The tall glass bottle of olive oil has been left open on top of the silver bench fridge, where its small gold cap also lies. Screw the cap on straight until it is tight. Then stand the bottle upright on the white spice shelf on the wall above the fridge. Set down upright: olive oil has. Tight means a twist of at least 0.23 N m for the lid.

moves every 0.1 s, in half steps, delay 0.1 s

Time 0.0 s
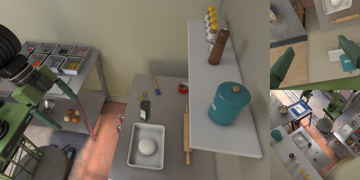C549 R443618328545588486520505598104e305548372

hold
B500500504
B500500515
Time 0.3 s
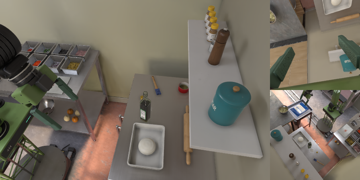C549 R443618329546588487519505598104e305548372

B500500531
B500500546
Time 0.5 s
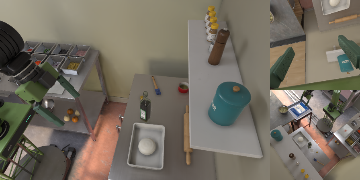C549 R445618336546588489515505599104e305548374

B500500557
B500500565
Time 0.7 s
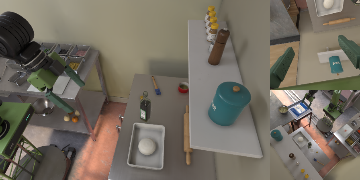C549 R448618351547588492507505600104e306548377

B500500571
B500500573
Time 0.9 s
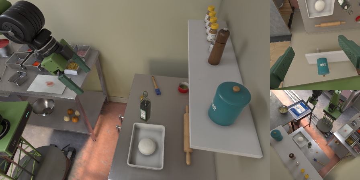C549 R451618377547588498494505600104e306548382

B500500570
B500500564
